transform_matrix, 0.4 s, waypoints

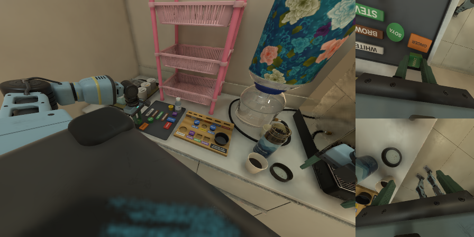R 450 -216 162, 0 0 -100, -56 -83 0, 100. L 331 563 50, -1 1 -100, -96 -27 0, 29. Base. Head 39 43. Camera 73 52 549, 57 45 -68, 62 -78 0
right matrix: 0.828 -0.561 -0.001 0.450 -0.561 -0.828 0.001 -0.216 -0.002 0.000 -1.000 0.162; gripper: 0.100
left matrix: 0.270 -0.963 -0.005 0.331 -0.963 -0.270 0.006 0.563 -0.008 0.003 -1.000 0.050; gripper: 0.029
base: 0.000 0.000 0.000
head: 0.672 0.753

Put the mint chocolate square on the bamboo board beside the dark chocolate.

right matrix: 0.827 -0.562 0.000 0.450 -0.562 -0.827 0.003 -0.216 -0.002 -0.002 -1.000 0.161
left matrix: 0.248 -0.966 0.075 0.391 -0.967 -0.251 -0.037 0.422 0.054 -0.063 -0.997 0.082; gripper: 0.027
